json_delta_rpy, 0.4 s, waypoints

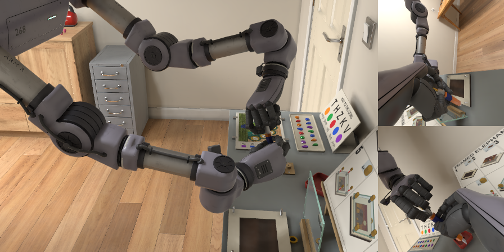R 641 73 193, -1 98 -19, 92 8 39, 8, tips 15 34 124, 21 58 125, 5 57 125, -12 43 56, -28 40 51. L 633 82 214, 35 -24 -91, 57 82 1, 2, tips 16 -34 108, 22 -58 109, 5 -44 69, -11 -40 61, -27 -38 56. Base. Camera 703 -782 712, -27 83 -49, 96 29 -3

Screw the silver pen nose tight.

{"right": {"position": {"x": -1.5, "y": 0.2, "z": -0.2}, "rotation": {"roll": -0.1, "pitch": 0.0, "yaw": 0.1}, "grip": 0.00, "thumb": {"thumb_x": 4.1, "thumb_y": 35.7, "thumb_z": -17.9}, "index": {"index_x": -1.0, "index_y": -16.0, "index_z": -6.6}, "middle": {"middle_x": 0.0, "middle_y": -20.2, "middle_z": -12.1}, "ring": {"ring_x": 0.2, "ring_y": -0.8, "ring_z": -0.4}, "little": {"little_x": 0.3, "little_y": -0.3, "little_z": 0.3}}, "left": {"position": {"x": -3.8, "y": -1.2, "z": 0.0}, "rotation": {"roll": 16.4, "pitch": -4.0, "yaw": -38.4}, "grip": 0.00, "thumb": {"thumb_x": -0.1, "thumb_y": -2.0, "thumb_z": -0.9}, "index": {"index_x": 0.0, "index_y": 1.0, "index_z": -0.9}, "middle": {"middle_x": 0.0, "middle_y": 0.1, "middle_z": -0.3}, "ring": {"ring_x": 0.1, "ring_y": 0.0, "ring_z": -0.4}, "little": {"little_x": 0.1, "little_y": 0.0, "little_z": 0.0}}, "base": {"forward": 0.6, "left": 0.0, "turn_left": 0.0}}
